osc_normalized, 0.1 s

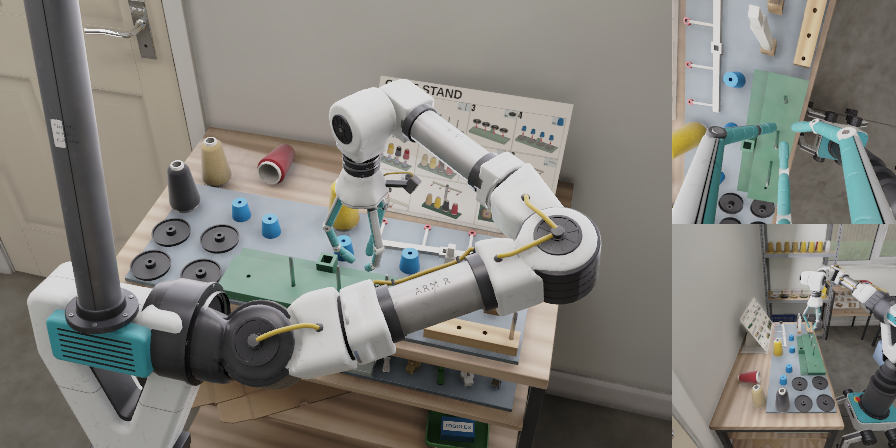R 433 -245 150, 1 0 -100, -94 34 0, 26, tips 0 -19 199, 17 10 199, -17 10 199. Base. Camera -488 -485 1103, 70 22 -68, 26 -96 -4

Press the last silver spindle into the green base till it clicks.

[-0.012, -0.143, -0.003, 0.000, 0.000, 0.000, 0.70, 0.000, 0.000, 0.000, 0.000, 0.000, 0.000, 0.000, 0.000, 0.000, 0.000, 0.000, 0.000]
